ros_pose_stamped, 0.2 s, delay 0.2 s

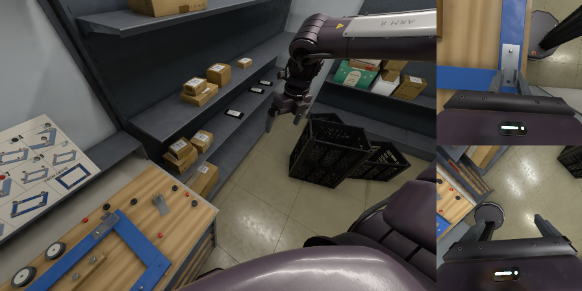R 468 -395 416, 0 0 -100, 0 -100 0, 110. L 39 507 77, 21 -31 -93, -83 -56 0, 31. Base. Camera 128 -26 793, 64 -23 -74, -34 -94 0
right_pose: {position: {x: 0.4683, y: -0.3949, z: 0.4155}, orientation: {x: -1.000, y: 0.000, z: 0.001, w: 0.000}}
right_gripper: {position: 0.1100}
left_pose: {position: {x: 0.0390, y: 0.5067, z: 0.0773}, orientation: {x: 0.867, y: -0.460, z: 0.171, w: 0.090}}
left_gripper: {position: 0.0309}
base: {forward: 0.0000, left: 0.0000, turn_left: 0.000}

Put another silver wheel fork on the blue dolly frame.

right_pose: {position: {x: 0.4682, y: -0.3947, z: 0.4156}, orientation: {x: -1.000, y: 0.000, z: 0.001, w: 0.001}}
left_pose: {position: {x: 0.0386, y: 0.5061, z: 0.0768}, orientation: {x: 0.866, y: -0.459, z: 0.173, w: 0.092}}
left_gripper: {position: 0.0559}
